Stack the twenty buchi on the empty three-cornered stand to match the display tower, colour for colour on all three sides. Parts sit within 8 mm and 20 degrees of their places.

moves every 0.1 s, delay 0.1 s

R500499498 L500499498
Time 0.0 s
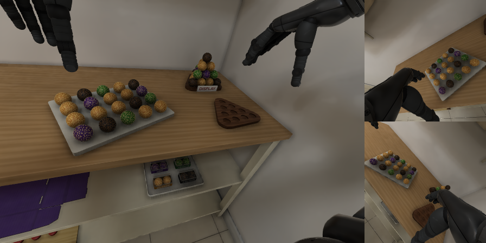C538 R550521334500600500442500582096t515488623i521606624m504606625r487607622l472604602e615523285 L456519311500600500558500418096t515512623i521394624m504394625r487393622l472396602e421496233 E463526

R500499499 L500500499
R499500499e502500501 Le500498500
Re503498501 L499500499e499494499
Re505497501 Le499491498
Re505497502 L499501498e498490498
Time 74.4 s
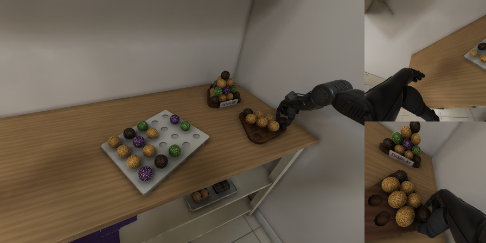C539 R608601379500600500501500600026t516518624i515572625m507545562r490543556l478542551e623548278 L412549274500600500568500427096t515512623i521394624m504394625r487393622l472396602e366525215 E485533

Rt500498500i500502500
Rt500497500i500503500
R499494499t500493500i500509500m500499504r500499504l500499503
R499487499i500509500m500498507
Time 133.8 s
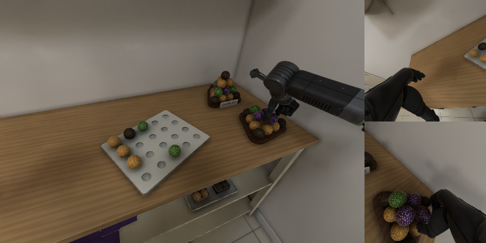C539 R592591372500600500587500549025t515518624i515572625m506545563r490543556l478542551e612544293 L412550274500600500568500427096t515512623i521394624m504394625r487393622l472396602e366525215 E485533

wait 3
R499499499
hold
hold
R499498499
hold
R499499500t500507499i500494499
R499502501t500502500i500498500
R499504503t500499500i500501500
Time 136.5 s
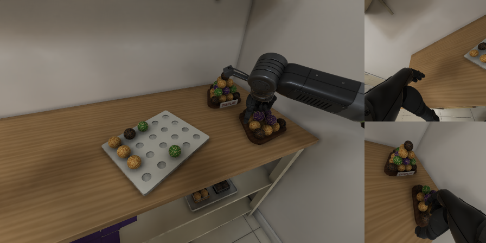C539 R557581361500600501554499584040t515509624i515584625m506543574r490540565l478539559e609539296 L412550274500600500568500427096t515512623i521394624m504394625r487393622l472396602e366525215 E485533

R451506481499482501500e487496512
R450507481500482501500
R450507481500481501500
R451506482500481500500
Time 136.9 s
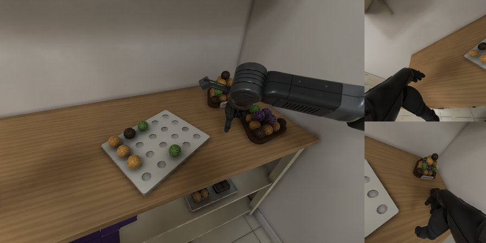C539 R538584354500600500533500594040t515509624i515584625m506543574r490540566l479539559e604538300 L412550274500600500568500427096t515512623i521394624m504394625r487393622l472396602e366525215 E485533

R451506482500482500500e478497516
R451506481500482501500e474497516
R451506481500482501500e472498516
R453506482500482500500e474499515
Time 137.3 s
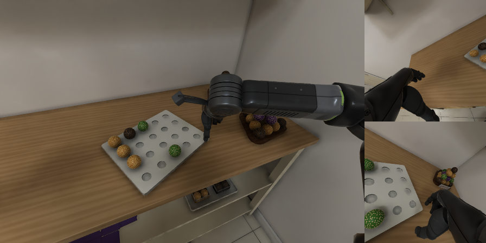C539 R515587345500600500503500600040t515509624i515584625m506543574r490540566l479539559e591537309 L412550274500600500568500427096t515512623i521394624m504394625r487393622l472396602e366525215 E485533

R457505483500481500500e475498512
R462504485500482501500
R472504489500486501500
R481503492500491500500
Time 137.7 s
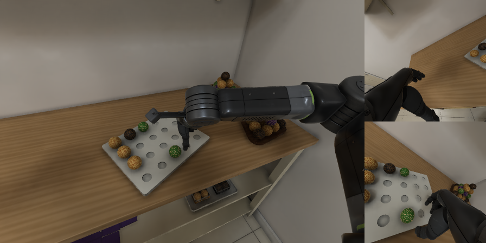C539 R499590340500600501479500598040t515509624i515584625m506543574r490540566l479539559e584538313 L412550275500600500568500427096t515512623i521394624m504394625r487393622l472396602e366525215 E485533

R490500496500495500500
hold
hold
hold
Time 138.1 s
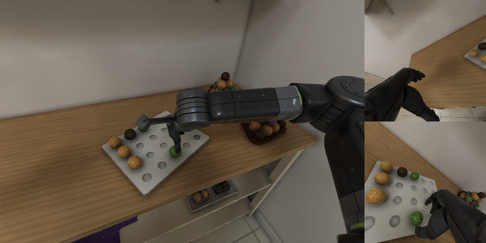C539 R493591338500600500471500596040t515509624i515584625m506543574r490540566l479539559e580538315 L412551275500600500568500427096t515512623i521394624m504394625r487393622l472396602e366526215 E485533

hold
hold
R502500499
hold
hold
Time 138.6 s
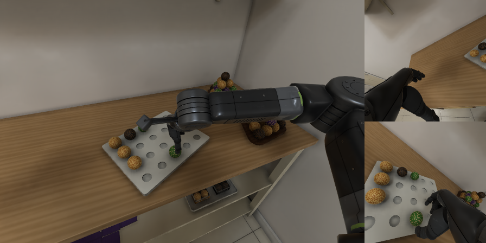C539 R494591338500600500471500596040t515509624i515584625m506543574r490540566l479539559e581539314 L412551275500600500568500427096t515512623i521394624m504394625r487393622l472396602e366526215 E485533

hold
R501512500t500504500i500495500
R501525500
R501528499t500504500i500495500
R501520499t500504500i500495500
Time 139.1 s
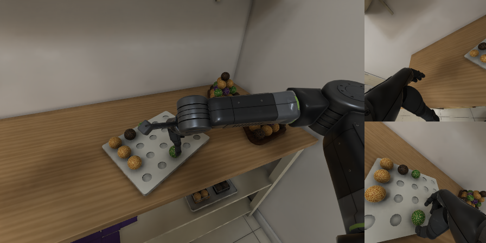C539 R494598338500600500471500596034t515512624i515580625m506543574r490540566l479539559e580543315 L412551275500600500568500427096t515512623i521394624m504394625r487393622l472396602e366526215 E485533

R501510499i500495500
Rt500504500i500495500
Rt500504500i500495500
R501499500t500504500i500495500
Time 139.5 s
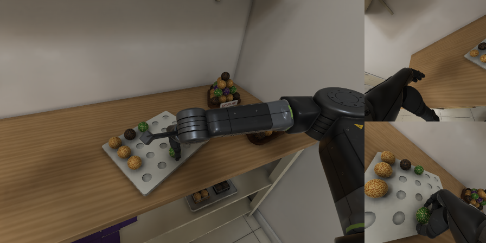C539 R494602338500600500471500596028t515516624i515575626m506543574r490540566l479539559e580545315 L412551275500600500568500427096t515512623i521394624m504394625r487393622l472396602e366526215 E485533

R501498500t500502500i500497500
R502491500t501507499i501493499m500500498r500500498l500500499e502492499
R505482501t501509499i501491498m500500497r500500497l500500497
R516473505500501500500m500500497r500500497l501500497
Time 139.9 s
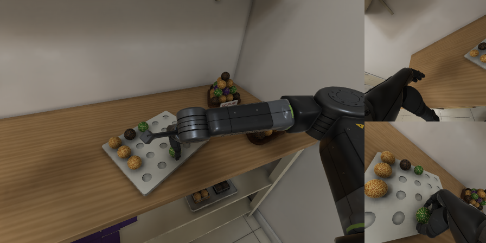C539 R494601338500600500471500596026t515517625i515573626m506543573r490540565l479539559e581543315 L412550274500600500568500427096t515512623i521394624m504394625r487393622l472396602e366525215 E485533

R528469510500502501500t501510498i501490498m500500497r500500497
R542474515500503501500m500500497r500500497l501501498
R550483518500504500500m500500497l500500498e542497476
R554488520500504500500t500509499m500500497r500500497l500500498
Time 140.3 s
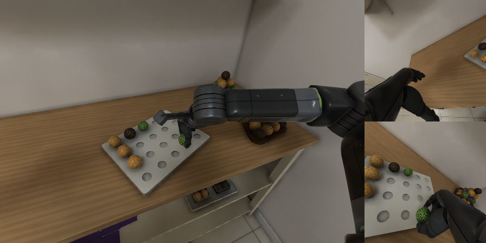C539 R505590342499600500474500596025t515518624i515572625m506543569r490540561l479539556e591539310 L412550274500600500568500427096t515512623i521394624m504394625r487393622l472396602e366525215 E485533

R554490520500504500500m500500497l500500498
R554492520500504499500
R554492520500504499500t500510499m500500497r500501498l500501498
R554492520500504500500
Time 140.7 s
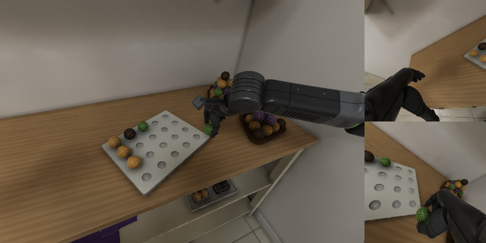C539 R527586351500600500479500598025t515518624i515572625m506543565r490540559l479540553e607541298 L412550274500600500568500427096t515512623i521394624m504394625r487393622l472396602e366525215 E485533

R553492520500504500500
R554492521500505500500t501509499m500502499r500501499l500501499e519504478
R554492521500505500500e516502480
R553491520501504500500
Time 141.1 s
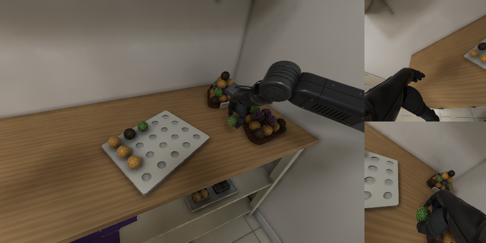C539 R550583359500600500485500599025t515518624i515572625m506544563r490541557l478541552e617544288 L412550274500600500568500427096t515512623i521394624m504394625r487393622l472396602e366525215 E485533

R553491520500504499500r499502499
R554491520500504499500
R553492520500504500500
R552492520501504500500
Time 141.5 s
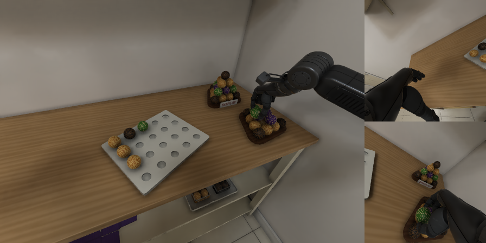C539 R572579368500600500491500600025t515518624i515572625m506545563r490543556l478541551e621546281 L412550274500600500568500427096t515512623i521394624m504394625r487393622l472396602e366525215 E485533

R552495520501504499500
R548504518500504499500
R541515516500505500500
R527524511501504500500e502502499
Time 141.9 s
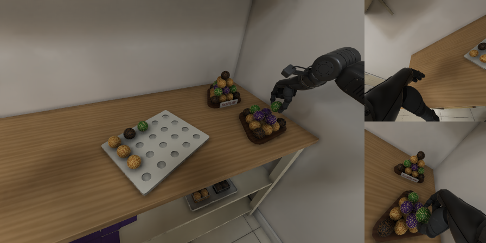C539 R594578376500600500497500600025t515518624i515572625m506545563r490543556l478541551e622547280 L412550274500600500568500427096t515512623i521394624m504394625r487393622l472396602e366525215 E485533

R515528505501503499500
R505521501
R500514500
R499505500500500500500
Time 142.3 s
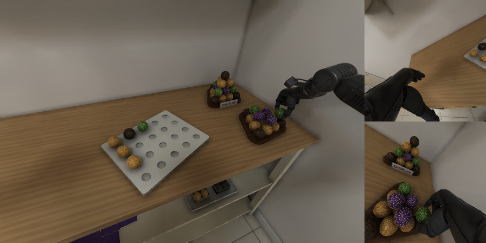C539 R602589379500600500501500600025t515518624i515572625m506545563r490543556l478541551e622548279 L412550274500600500568500427096t515512623i521394624m504394625r487393622l472396602e366525215 E485533

hold
R499499499
hold
Rt501507499i501493499
